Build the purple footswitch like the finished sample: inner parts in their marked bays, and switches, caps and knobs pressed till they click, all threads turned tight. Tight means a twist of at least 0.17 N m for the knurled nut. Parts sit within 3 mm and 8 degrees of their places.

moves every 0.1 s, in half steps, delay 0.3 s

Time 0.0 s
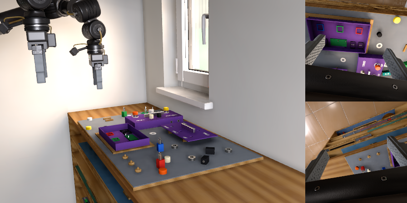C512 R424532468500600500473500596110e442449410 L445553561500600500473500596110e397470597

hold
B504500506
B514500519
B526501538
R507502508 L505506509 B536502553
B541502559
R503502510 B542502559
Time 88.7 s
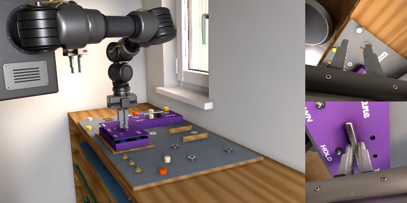C512 R469594555500600500592500540010e505498514 L407546639500600500569500572030e348461645

R500512500
R499516498
R500512500
R500506500
hold
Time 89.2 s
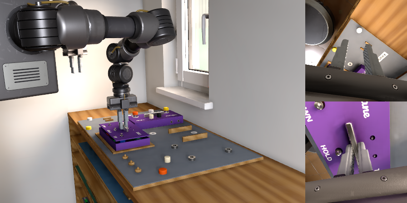C512 R468595555500600500592500540010e505499515 L407546639500600500569500572030e348461645

hold
hold
R500502500500500500512
hold
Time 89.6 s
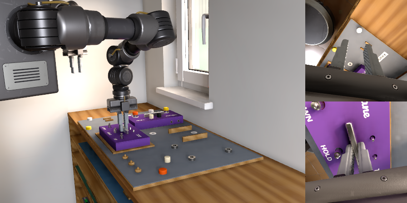C512 R469597555500600499592500540010e505501515 L407546639500600500569500572030e348461645

hold
hold
hold
hold
R499490498
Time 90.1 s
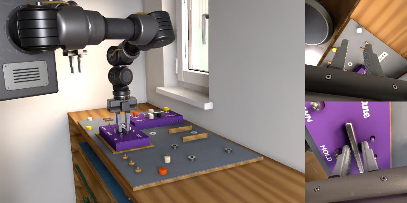C512 R469597555500600499592500540022e505501515 L407546639500600500569500572030e348461645

R499478498
R500464500e503468498
R500454500e504460495
R500458500e502464496
R500470500500500500500
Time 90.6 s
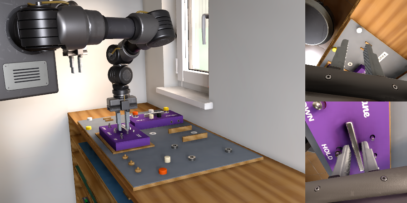C512 R468595555500600500592500540022e505499515 L407546639500600500569500572030e348461645

R500484500
hold
hold
hold
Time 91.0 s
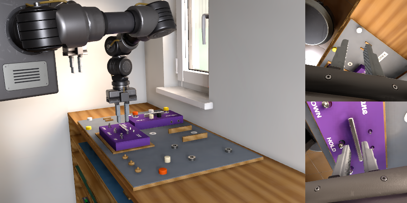C512 R468587555500600500592500540022e505492514 L407546639500600500569500572030e348461645

B500500505
B500500519
L498500501 B500500538
L495500503 B500500551
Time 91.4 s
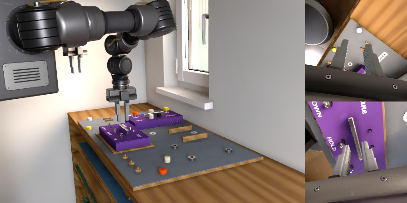C512 R468587555500600500592500540022e505492515 L406546639500600500569500573030e348461645

R496498505 B500500554
L496500500 B500500547
B500500532
R504502495
